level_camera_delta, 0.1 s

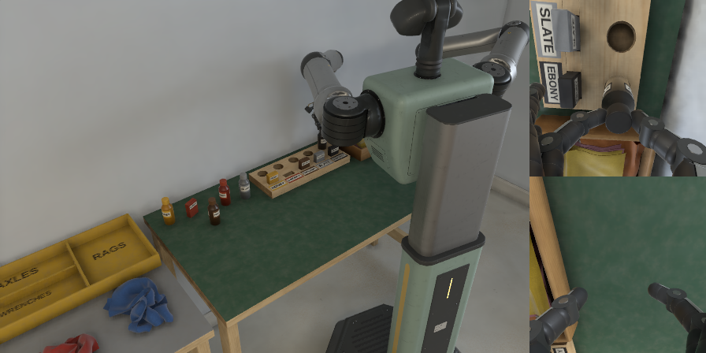R 547 934 1651, 0 100 0, 57 0 -82, 61, tips 0 -40 145, 23 101 131, 0 39 147, -23 103 129. L 186 959 1725, -1 100 0, -57 -1 82, 20, tips 0 20 144, 23 -79 145, 0 -17 145, -23 -86 142. Base. Camera 1083, -3 57 82, 100 6 0

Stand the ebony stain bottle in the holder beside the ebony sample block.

R500500500500500500501i500502498m500501500r500500500 L501505500500500500485t500486495i500500500m500521491r500500500 B500500500
